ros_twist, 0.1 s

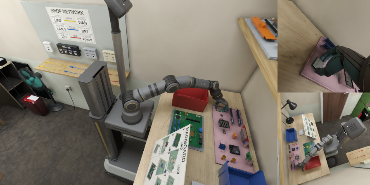R 643 259 21, 0 -6 -100, 99 -17 1, 31, tips 14 17 105, 20 60 105, 5 60 105. Base. Camera 313 -545 839, -25 68 -69, 95 32 -3

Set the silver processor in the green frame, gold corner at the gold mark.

twist: {linear: {x: 0.013, y: -0.007, z: -0.007}, angular: {x: 0.00, y: 0.00, z: 0.00}}
gripper: {position: 0.030}
thumb: {thumb_x: -0.003, thumb_y: -0.011, thumb_z: 0.002}
index: {index_x: 0.001, index_y: 0.009, index_z: -0.002}
middle: {middle_x: 0.000, middle_y: 0.016, middle_z: -0.003}
cmd_vel: {linear: {x: 0.000, y: 0.000}, angular: {z: 0.00}}
